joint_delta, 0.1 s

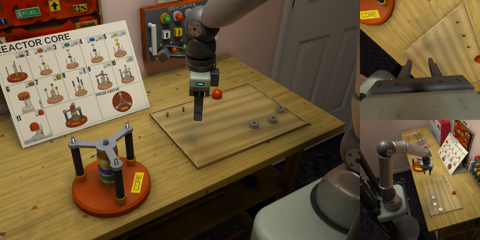R joints -5 10 21 122 -4 49 -27, 398 168 991, 0 0 -100, 84 -55 0, 44. Torso joints 500. Base. Camera -211 582 1479, 70 -42 -58, -51 -86 1

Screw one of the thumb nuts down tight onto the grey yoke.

R550485474543508471421500 B500500500
